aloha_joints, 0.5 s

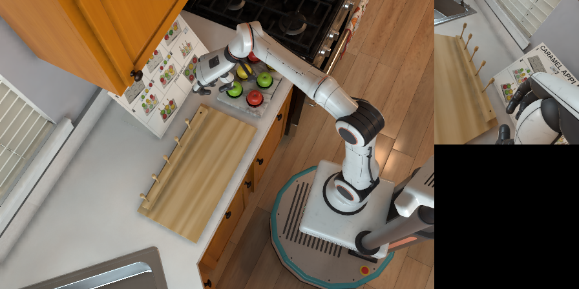R joints 25 9 87 11 77 -85, 619 -133 164, -1 0 -100, 87 49 -1, 12, tips 24 43 155, 24 91 157, 9 62 105, -14 57 93, -30 56 84. Torso joints 408. Base. Camera 274 475 1460, 19 -30 -93, -93 -35 -8
[0.445, 0.149, 1.521, 0.191, 1.344, -1.489, 0.09, 0.024, 0.043, 0.155, 0.024, 0.091, 0.157, 0.009, 0.062, 0.105, -0.014, 0.057, 0.093, -0.030, 0.056, 0.084, 0.408, 0.000, 0.000, 0.000]

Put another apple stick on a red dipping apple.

[0.222, 0.219, 1.453, 0.176, 1.191, -1.229, 0.09, 0.024, 0.043, 0.155, 0.024, 0.091, 0.157, 0.009, 0.062, 0.105, -0.014, 0.057, 0.093, -0.030, 0.056, 0.084, 0.408, 0.000, 0.000, 0.000]
